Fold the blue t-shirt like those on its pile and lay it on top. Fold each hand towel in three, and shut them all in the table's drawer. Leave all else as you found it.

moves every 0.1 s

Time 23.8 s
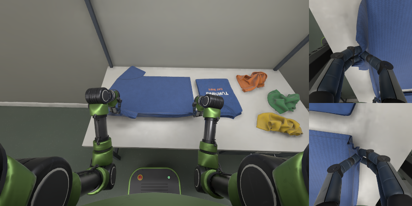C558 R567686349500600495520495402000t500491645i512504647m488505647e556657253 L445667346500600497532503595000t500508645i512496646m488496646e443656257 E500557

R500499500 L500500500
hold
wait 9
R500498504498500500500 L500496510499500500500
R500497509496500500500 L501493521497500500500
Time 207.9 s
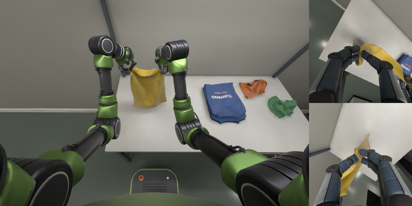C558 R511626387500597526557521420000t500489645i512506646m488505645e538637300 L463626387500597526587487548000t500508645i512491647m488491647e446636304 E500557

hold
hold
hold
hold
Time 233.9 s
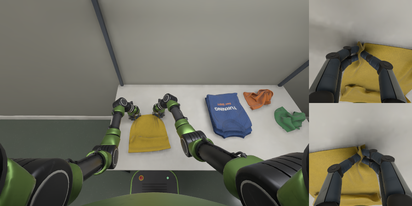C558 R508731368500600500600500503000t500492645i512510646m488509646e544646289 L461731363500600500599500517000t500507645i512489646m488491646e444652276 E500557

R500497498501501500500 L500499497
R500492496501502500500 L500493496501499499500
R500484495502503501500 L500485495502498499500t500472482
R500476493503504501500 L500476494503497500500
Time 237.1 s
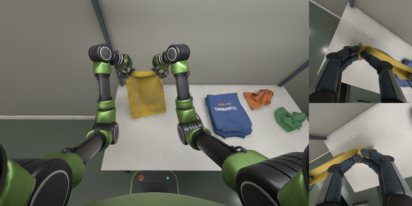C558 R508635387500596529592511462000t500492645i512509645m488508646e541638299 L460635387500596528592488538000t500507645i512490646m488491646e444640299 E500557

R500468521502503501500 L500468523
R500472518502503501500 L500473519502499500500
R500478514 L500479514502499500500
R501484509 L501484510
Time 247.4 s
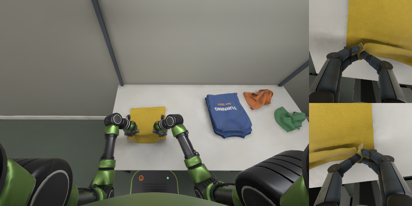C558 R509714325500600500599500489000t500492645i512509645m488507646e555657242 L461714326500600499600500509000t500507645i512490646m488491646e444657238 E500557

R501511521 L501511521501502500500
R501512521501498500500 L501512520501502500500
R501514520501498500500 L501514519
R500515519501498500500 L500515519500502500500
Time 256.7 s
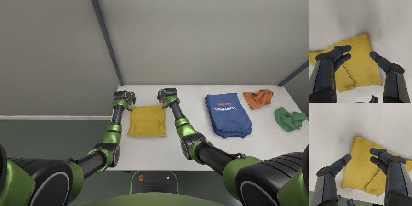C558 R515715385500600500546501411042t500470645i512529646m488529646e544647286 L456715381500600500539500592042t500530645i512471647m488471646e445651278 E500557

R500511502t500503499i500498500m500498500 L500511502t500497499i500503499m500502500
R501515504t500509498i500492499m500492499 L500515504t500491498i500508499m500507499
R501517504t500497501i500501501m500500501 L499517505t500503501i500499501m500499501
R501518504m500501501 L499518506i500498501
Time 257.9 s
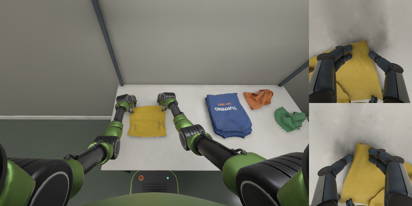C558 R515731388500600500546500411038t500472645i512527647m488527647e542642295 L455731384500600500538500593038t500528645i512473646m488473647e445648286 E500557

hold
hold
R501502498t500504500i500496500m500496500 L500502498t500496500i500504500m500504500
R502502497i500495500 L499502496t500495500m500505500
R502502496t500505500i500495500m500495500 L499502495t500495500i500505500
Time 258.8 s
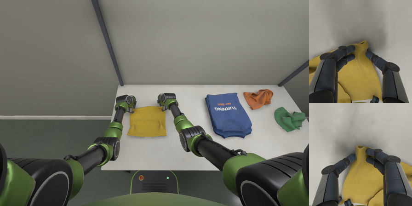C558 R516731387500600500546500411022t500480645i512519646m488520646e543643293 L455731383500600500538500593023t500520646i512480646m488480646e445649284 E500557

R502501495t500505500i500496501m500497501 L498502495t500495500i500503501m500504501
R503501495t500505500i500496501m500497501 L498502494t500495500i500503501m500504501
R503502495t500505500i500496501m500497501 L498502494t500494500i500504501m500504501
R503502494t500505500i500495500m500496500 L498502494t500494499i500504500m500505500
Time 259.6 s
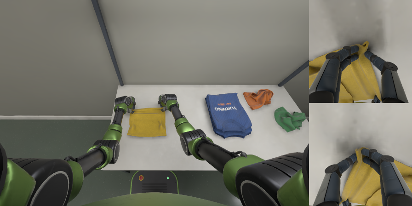C558 R517731385499600500546501411008t500485646i512509647m488511646e544645290 L454731381500600500538499593013t500519647i512489647m488489647e445650281 E500557

R502502497i500495500m500495500 Lt500497499i500505500m500506500
Ri500495500m500495500 Li500505500m500506500
Ri500494500m500495500 Lt500497499i500506500m500501500
Ri500494500m500494500 Li500506500
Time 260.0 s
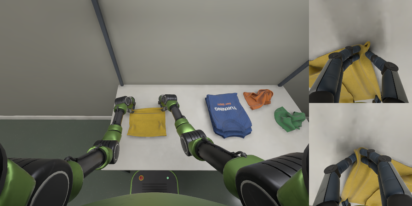C558 R517731385499600500546501411006t500484646i512506647m488507647e544645290 L454731381500600500538500593011t500520647i512493647m488491648e445650281 E500557

Ri500494499m500494499 Li500507499m500500499
Rt500502499i500497498m500496499 Lt500491497i500506497m500506498
Rt500513495i500489495m500491496 Lt500480492i500513493m500515494
Rt500524489i500482490m500483491 L500503498t500471485i500520488m500522489
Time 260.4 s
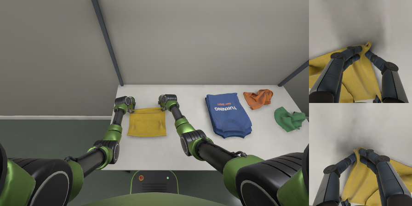C558 R517731385499600500546501411004t500483646i512504647m488505647e544645290 L454731381500600500538500593005t500517646i512497646m488494646e445650281 E500557

Rt500531483i500476486m500477487 Lt500471484i500521488m500521489
Rm500478487
Rt500529484
hold
R501499498 L500499497
R502495497 L500496496
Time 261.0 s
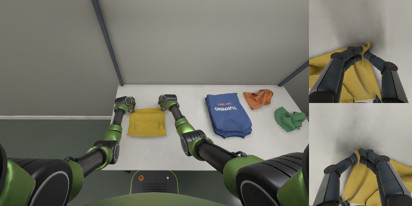C558 R517731385499600500546501411001t500485645i512503647m488503646e544645289 L454731381500600500538500593001t500515644i512497646m488498645e445650281 E500557

R501491496 L500492495
R501486494 L499489495
R501482492 L499485493
R501479489 L499483492
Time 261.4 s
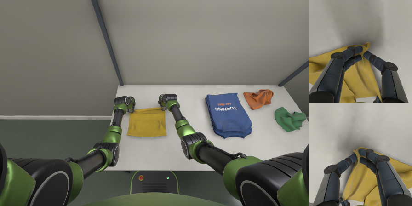C558 R517727383500600500546500411001t500485645i512503647m488503646e545647285 L454728379500600500538500593000t500515644i512497646m488498644e445651278 E500557

R501478487 L500482489
R501478485 L500482488
R501479483 L500483487
R501481482 L500484485
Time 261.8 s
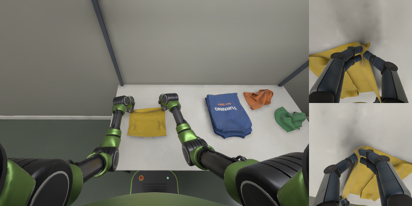C558 R517720378500600500546501411001t500485645i512503647m488503646e546650279 L454722375500600500538500593000t500515644i512497646m488498644e445653273 E500557

R500482480501500499500 L500485484501500500500
R500484479502500499500 L500487482502501500500
R500485477504500500500 L499488482504501501500
R501487476506500500500 L499489481506501501500
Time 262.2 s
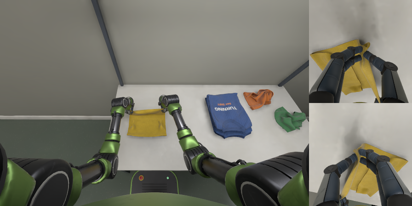C558 R517714372500600503546502411001t500485645i512503647m488503646e547653271 L454717370500600503538498592000t500515644i512497646m488498644e445655266 E500557

R501489474508500500500 L500491480507500501500
R501492474509500500500 L500493479509500500500
R500495473510500500500 L500495478510500500500
R500498473511500500500 L500497477512501500500
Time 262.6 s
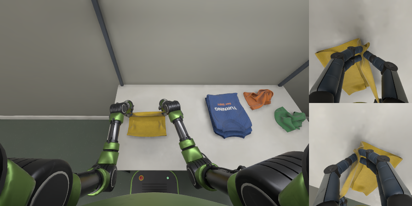C558 R517711364500599513546511412001t500485645i512503647m488503646e550656258 L454715364500599512539489592000t500515644i512497646m488498644e444657255 E500557

R500500472512500500500 L500500478513501500500
R501502472513500500500 L500502478513501500500
R501505473514500500500 L500505478513501500500
R501508474514499500500 L500506478514501500500
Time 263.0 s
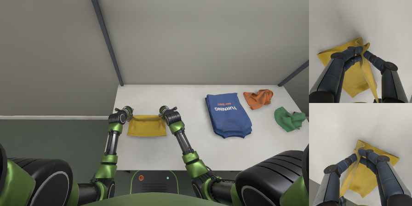C558 R517712355500596527546524414001t500485645i512503647m488503646e555657244 L454715357500596527540476588000t500515644i512498645m488499644e444657241 E500557

R501509478512499500500 L500508479514501501500
R501506485 L499510481513500501500
R501503493 L499509485510500500500
hold
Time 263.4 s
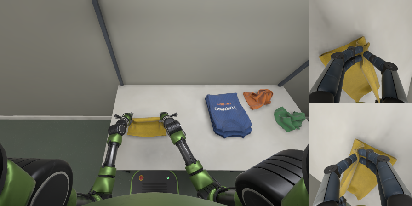C558 R517714350500593537547532418001t500485645i512503647m488503646e558657237 L453718352500591540541463583000t500515644i512498645m488499644e443656230 E500557

hold
hold
hold
hold
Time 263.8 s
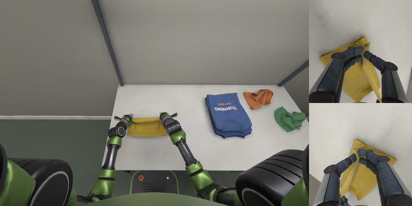C558 R517714350500593537547532418001t500485645i512503647m488503646e558657236 L453719351501591543541461583000t500515644i512498645m488499644e443656228 E500557

R501501497499499500500 L500502498498500501500
R500503495498497500500 L500505496496501501500
R500506493496495499500 L500509495493502501500
R500508491494494498500 L499511493491503501500
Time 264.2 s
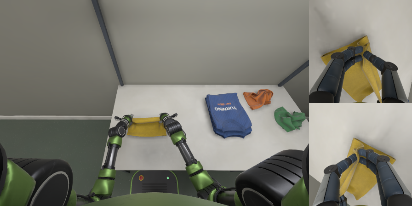C558 R517715349499594535549531418001t500485645i512503647m488503646e558657236 L453720350500592539542464584000t500515644i512498645m488499644e443656229 E500557

R500509490492493498500 L499513492489503501500
R500510490492493498500 L499514491489503502500
R500511489492493498500 L500514491488503502500
R500512488492493498500 L500512492489503502500
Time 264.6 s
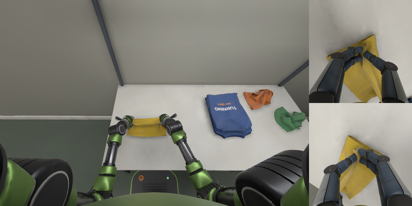C558 R517719346500596526556522420001t500485645i512503647m488503646e557657237 L453725347500596528545475586000t500515644i512498645m488499644e444656232 E500557

R500513488494494498500 L499509494492502501500
R500514489497495499500 L499506495
R500515490 Lt500474486
R500515490500497500500
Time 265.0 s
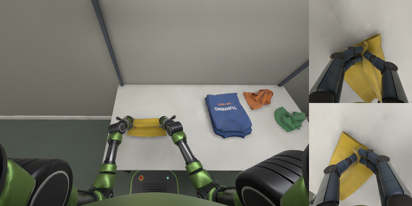C558 R517724342500598522561517422001t500485645i512503647m488503646e557657237 L453727345500598521547481586000t500515644i512498645m488499644e444657234 E500557

R500513491
R500510493
R500506496
hold
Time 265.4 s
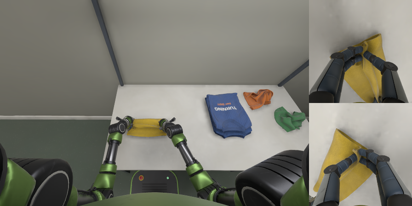C558 R517727340499598522562517423001t500485645i512503647m488503646e558657236 L453727345500598521547481586000t500515644i512498645m488499644e444657234 E500557

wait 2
Rt500528485i500477487m500480489 Li500519489m500515491
Rt500518491i500489493m500492494 Lt500484492i500508494m500505496
Rt500498498i500512499m500513500 Lt500503499i500486500m500484502
Rt500483501i500527500m500522501 Lt500518501i500478501m500476503
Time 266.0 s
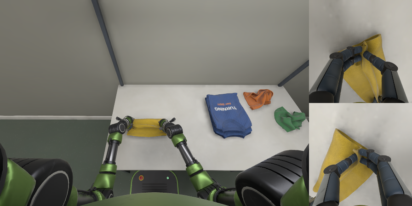C558 R517728340499598522562517423002t500485645i512505646m488504645e558657236 L453727345500598521547481586001t500514644i512496645m488497644e444657234 E500557

Rt500479501i500528500m500530501 Lt500522502i500471501m500472502
Rt500482501i500522500m500522501 Lt500521502i500479501m500478501
Ri500509500m500512500 Lt500513501m500488500
Rt500495500m500505500 Lt500502500i500496500m500496500
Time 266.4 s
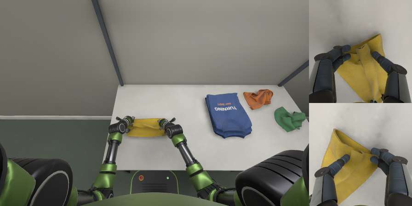C558 R517728340499598522562517424050t500465645i512533646m488532646e558657236 L453728345499598521547482586053t500538645i512468646m488468646e444657234 E500557

Rm500503500 Lt500497500i500499500m500499500
Rt500499500m500501500 Lt500495500i500504500m500503500
Rt500505500i500497500m500496500 Lt500489498i500510499m500509499
Rt500510499i500493499m500492499 Lt500485497i500513498m500513498
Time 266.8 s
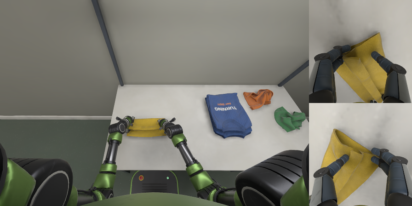C558 R517728340499598522562517424051t500464645i512533646m488532646e558657236 L453728345499598521547482586045t500533645i512471646m488470646e444657234 E500557

R500500499499500499500t500514497i500490498m500490498 Lt500490498m500510499
R500499500497501499500t500509498i500492499m500492499 L501499500497500500500i500505500
R500498500494502500500t500504500 L501498501493500500500t500500501i500502501
R499497501491503500500m500498501 L501498502491499500500m500501501
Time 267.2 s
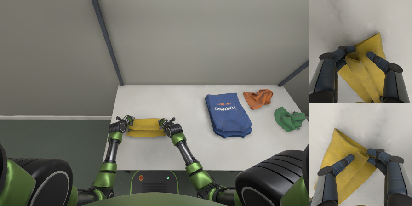C558 R517728340500598519561515423030t500476643i512524645m488523645e557657237 L453728346499598518547484587026t500523643i512480645m488480645e444657236 E500557

R500498501490503500500t500499502i500500501 L500498502490499500500
R500498502490503500500i500500501 L501497501490499500500t500501501
R500497502490503500500 L501497501490499500500
R499497501490503500500 L501497501490499500500
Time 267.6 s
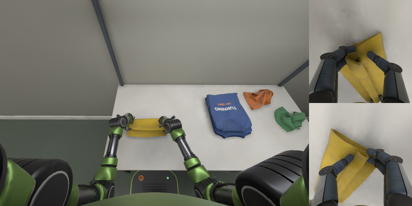C558 R517727340500600507559506419030t500475645i512524646m488522646e555657242 L453727346499600506546495589027t500524645i512480646m488480646e444657241 E500557

R499497501490503500500 L501498501490499500500
R499498501490503500500 L501497501490499500500t500501500
R499497502490503500500 L501497501490499500500
R499498501490504500500t500499500 L501497501490499500500
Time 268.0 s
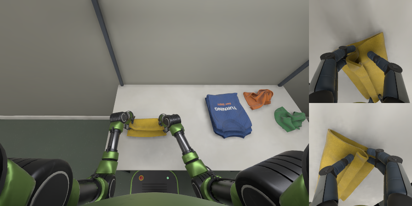C558 R516726341500600495556496417030t500475645i512523646m488522646e553657248 L454726346499600495545505589028t500525645i512480646m488480646e444657248 E500557

R500497501490504500500 L500498501490499500500
R500498501490504500500 L501498502490499500500i500499501
R500497501490503500500 L501498502490498500500
R499498501490503500500 L501497502490498500500m500499500
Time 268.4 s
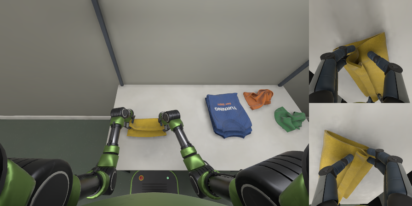C558 R516726341500599484552486416031t500475645i512523646m488522646e552657254 L454726347499599483544516589029t500526645i512479647m488480646e444657255 E500557

R499498501490503499500 L501497501490499500500
R499498501
hold
R500499499499500500500 L500499499
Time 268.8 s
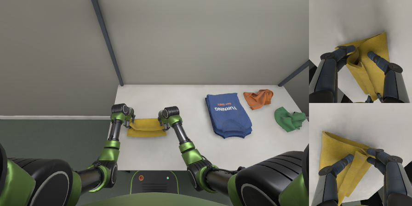C558 R516725341500597475550478416031t500475645i512523646m488522646e550656258 L454725347500597475543523587029t500526645i512479647m488479646e444656259 E500557

hold
R501499499
hold
hold
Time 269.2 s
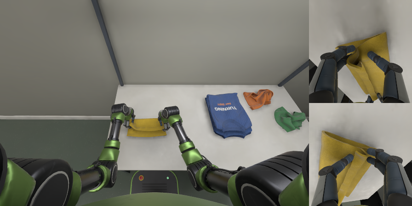C558 R516725341500597475550478416031t500475645i512523646m488522646e550656259 L454725347500597474543523587029t500526645i512479647m488479646e444656260 E500557

hold
hold
R500500496 L500499496
R500500493500499501500 L500499492
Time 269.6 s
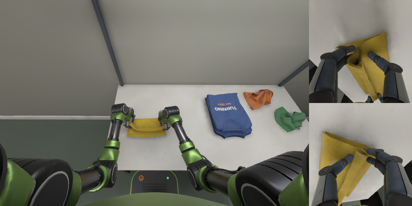C558 R516725341500597475550478416031t500475645i512523646m488522646e550656258 L454725347500597474543523587029t500526645i512479647m488479646e444656259 E500557

R500500489500498501500 L500499487500501500500
R500500487500497501500 L500500483500502500500
R500500485 L501500480
R500500484500497501500 L501500480500502499500
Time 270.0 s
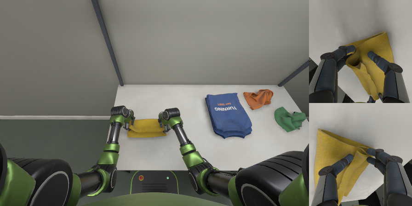C558 R516725337499597475552479417031t500474645i512523646m488522646e551657255 L454725342499597474544523587029t500526645i512479647m488479646e444657255 E500557

R500500484500497501500 L500500480500503499500
R500501483500497501500t500496501i500505501m500506501 L500500480
R500501482t500491501i500510501m500511501 L500501480
R500501482500498500500t500492500i500509500 L500500480500501500500
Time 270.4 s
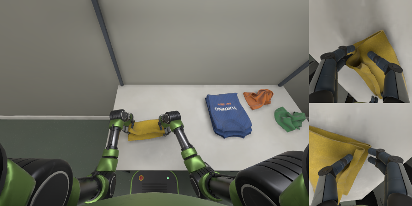C558 R516726333499597475555479419036t500472646i512526647m488525646e553657250 L454725336499597475547523585029t500526645i512479647m488479646e444657249 E500557

R501501481500499500500 L500501480
R500501481 L500501480
R500501480 L500501480
R500500481 L500500480
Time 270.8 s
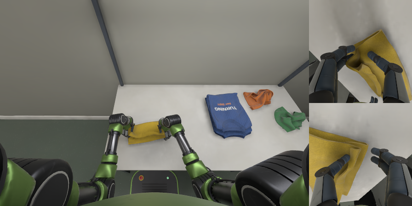C558 R516726326500597475556479419050t500466645i512533646m488533647e554657245 L454726329499597475547523585029t500526645i512479647m488479646e444657242 E500557

R500497482502499500500 L500497481501501500500
R500492484504497501500 L501492484503503500500
R500487487506496501500 L501487487506505499500
R500483491507494501500 L501484490508506499500
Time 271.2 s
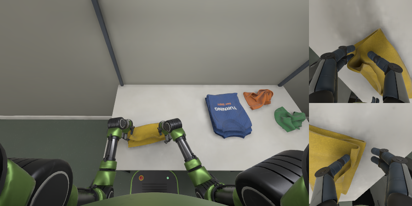C558 R516724321500598478558483420050t500466645i512533646m488533647e557657239 L454724324499597478550520584029t500526645i512479647m488479646e444657235 E500557

R500482493508494501500 L500482492508507499500
R500481495509494501500 L500481493508507499500
R500481496509494501500 L500481494508507499500t500502501i500494500m500494501
R501481496509494500500 L500481494509507499500t500508501i500488500m500488501
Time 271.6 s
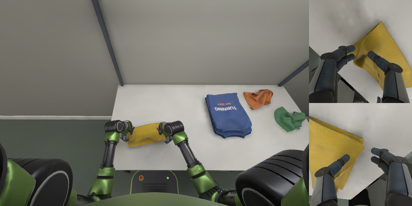C558 R516718320500599488563491423050t500466645i512533646m488533647e559656233 L454718322499599487557511582031t500526645i512478647m488478646e444656228 E500557

R501480495508494500500 L500481494509507499500
R501481495508494501500 L500481494508506499500t500506500m500493500
R500483496507494501500 L500484495507505499500
R500488496505496501500 L500487496505504500500
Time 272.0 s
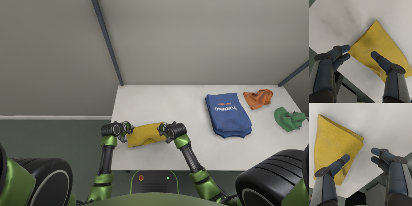C558 R516712319500600498569498427050t500466645i512533646m488533647e562655228 L454712320499600497563503578049t500534646i512468647m488468647e444654222 E500557

R500492498503498500500 L500492498503503500500
R500497499502499500500
L500499499
hold
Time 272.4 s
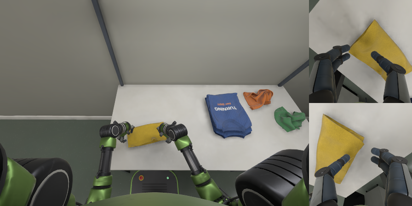C558 R516710318500600501570501429050t500466645i512533646m488533647e563655226 L454710320499600500565501576050t500534646i512467647m488467647e444654221 E500557

hold
hold
R507498502500501500500t500501500i500499500m500499500 L508498498500501500500t500497499i500502499m500502499
R515496507500502500500t500508499i500494499m500493499 L517496496500503500500t500489497i500508498m500509498
R526493513500503500500t500503500i500497500m500496500 L530494494501506500500t500497500i500502500m500502500
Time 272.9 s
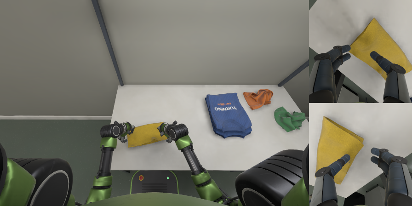C558 R518710319500600501570501428046t500468645i512532646m488531647e562655226 L456709320499600500566501576043t500530645i512470646m488470646e443654220 E500557

R534491518500505500500t500507499i500494499m500494499 L539492493501507500500t500490498i500509499m500509499
R540490520499505500500t500516496i500487498m500487497 L545491492500508499500t500503502i500499501m500499501
R542490520499506500500t500499500i500500501m500501500 L547490492500509499500t500503501
R542490521500506500500i500504501 L548489492500509499500m500496501
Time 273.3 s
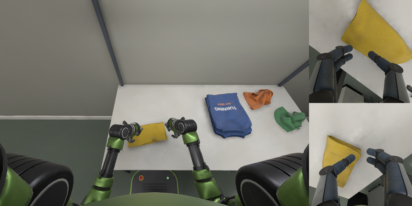C558 R530707326499600500566501425026t500479643i512523645m488522645e557655228 L470707317499600500572500569038t500528645i512473646m488473646e438654221 E500557

R542490521500506499500t500491502 L548489492500509499500
R542490521500505499500 L548490491500509499500
R542490521500505499500 L548490491500509499500
R542490521500506499500 L548490491500509500500
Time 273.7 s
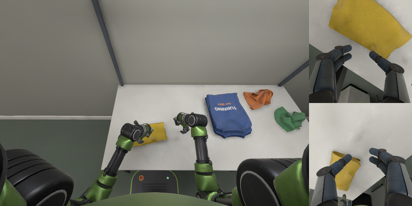C558 R544703333499600500561500420041t500470645i512529646m488528646e554656233 L486703315499600500579500561041t500530645i512471647m488471647e434655227 E500557

R542490521500506499500 L548490492500509500500
R542490521500506499500 L548490492500509499500
R542490521500505500500 L548490491500509499500
R541489521500505500500 L548489491500509499500
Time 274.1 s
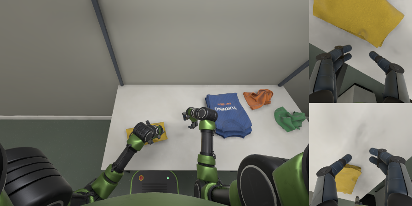C558 R559700340499600500555500416041t500470645i512529646m488528646e553657241 L503700312499600501585500553041t500530645i512471647m488471647e435656235 E500557

R541489520500505500500 L548489491499509499500
R542489520500506499500 L547489491499509499500
R541490520500506499500 L546490491500509499500
R535491517500505499500 L539491492500507499500
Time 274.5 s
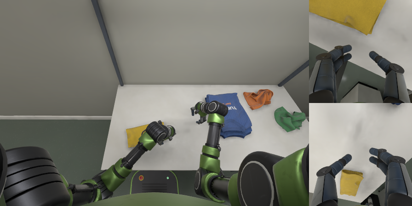C558 R573697347499600500549500413041t500470645i512529646m488528646e556657251 L519697309500600500590500543041t500530645i512471647m488471647e441657243 E500557

R526493513500504499500 L531493494500506499500
R515495508 L518495496
R507497503
R501498500500500500500 L501499498
